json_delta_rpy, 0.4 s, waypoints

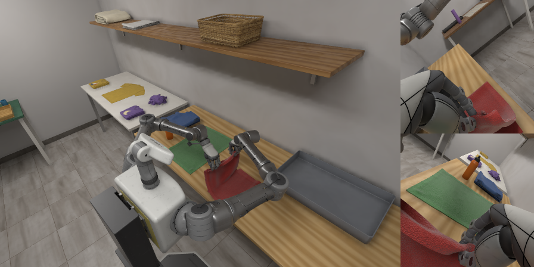R 677 61 160, 0 5 -100, 13 99 5, 1, tips 18 47 131, 26 63 135, 6 65 135, -12 59 131. L 489 87 174, -1 -6 -100, 13 99 -6, 0, tips 18 -47 132, 25 -63 135, 6 -62 135, -11 -58 132. Base. Camera -189 -608 1131, 54 61 -58, 70 -71 -9

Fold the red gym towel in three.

{"right": {"position": {"x": 0.0, "y": -15.3, "z": 15.1}, "grip": 0.00, "thumb": {"thumb_x": 2.1, "thumb_y": 22.3, "thumb_z": -11.1}, "index": {"index_x": -3.7, "index_y": -17.1, "index_z": -7.0}, "middle": {"middle_x": -0.4, "middle_y": -9.6, "middle_z": -4.2}, "ring": {"ring_x": 0.0, "ring_y": 0.6, "ring_z": -0.2}}, "left": {"position": {"x": -0.7, "y": -16.0, "z": 14.5}, "thumb": {"thumb_x": 2.0, "thumb_y": -23.9, "thumb_z": -12.0}, "index": {"index_x": -3.1, "index_y": 18.6, "index_z": -8.0}, "middle": {"middle_x": -0.2, "middle_y": 8.6, "middle_z": -4.1}, "ring": {"ring_x": 0.0, "ring_y": 0.8, "ring_z": -0.3}}}
